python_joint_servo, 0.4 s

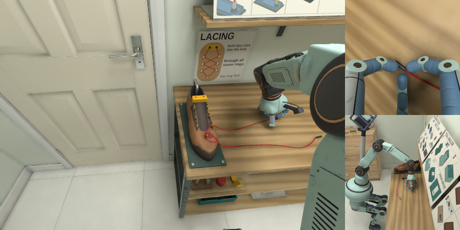R joints 17 19 90 -30 54 -88, 499 -265 825, -1 -48 -88, 1 88 -48, 17, tips 0 -17 133, 14 8 132, -14 8 132. Torso joints 60. Base. Head -5 46. Camera 91 203 1305, 70 -6 -72, -8 -100 0
arm.servo_j([0.295, 0.334, 1.569, -0.521, 0.946, -1.544])
arm.gripper.move(0.017)
arm.move_thumb(0.000, -0.017, 0.133)
arm.move_index(0.014, 0.008, 0.132)
arm.move_middle(-0.014, 0.008, 0.132)
torso.move(0.060)
base.move(0.000, 0.000, 0.000)
head.move(-0.082, 0.799)

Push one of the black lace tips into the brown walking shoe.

arm.servo_j([0.307, 0.328, 1.581, -0.511, 0.919, -1.569])
arm.gripper.move(0.019)
arm.move_thumb(0.000, -0.016, 0.132)
arm.move_index(0.015, 0.009, 0.133)
arm.move_middle(-0.016, 0.009, 0.134)
head.move(-0.085, 0.799)
